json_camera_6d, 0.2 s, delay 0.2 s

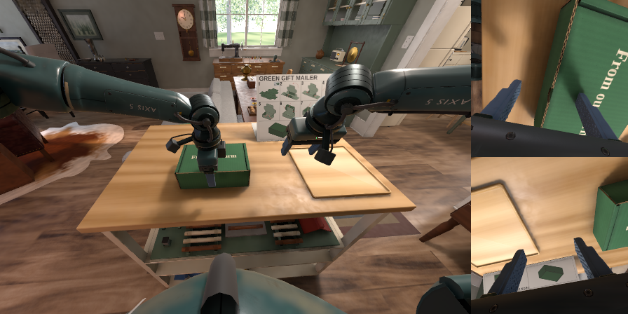R 178 -18 445, -2 42 91, -100 3 -4, 70. L -72 45 492, -1 67 74, -6 -74 67, 79. Base. Camera 1283, 0 -77 -64
{"right": {"position": [0.178, -0.018, 0.445], "rotation": [0.042, 0.905, -0.422, -0.999, 0.030, -0.037], "gripper": 0.070}, "left": {"position": [-0.072, 0.045, 0.492], "rotation": [-0.998, 0.040, -0.047, -0.061, -0.739, 0.671], "gripper": 0.079}, "base": [0.000, 0.000, 0.000]}

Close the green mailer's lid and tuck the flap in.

{"right": {"position": [0.178, -0.018, 0.445], "rotation": [0.042, 0.905, -0.423, -0.999, 0.030, -0.037], "gripper": 0.070}, "left": {"position": [-0.095, 0.019, 0.447], "rotation": [-0.998, 0.039, -0.048, -0.062, -0.738, 0.672], "gripper": 0.079}, "base": [0.000, 0.000, 0.000]}
